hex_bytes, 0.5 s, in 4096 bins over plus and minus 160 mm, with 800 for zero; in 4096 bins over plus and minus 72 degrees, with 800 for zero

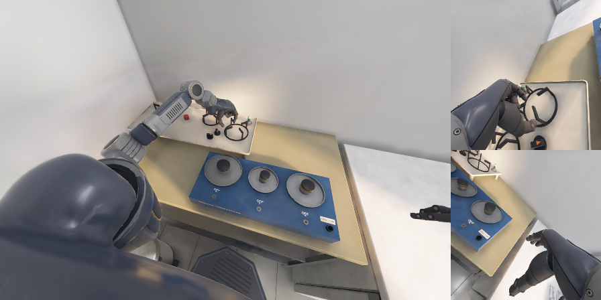R 466 386 54, 0 100 0, 14 0 99, 96, tips 15 -12 123, 21 106 124, 4 106 125, -13 107 122, -28 104 102. L 15 464 561, 14 99 7, -89 15 -43, 30, tips 15 -16 124, 15 -78 125, 6 -44 74, -10 -40 66, -21 -39 60. Base. Head 28 50. Camera 611, 0 77 64, 100 0 0

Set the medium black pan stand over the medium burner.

800800800800800800000800800800800800800800800800800800800800800800808804888800800800AFE800800800800800800800800800800800800800800800800800800800800
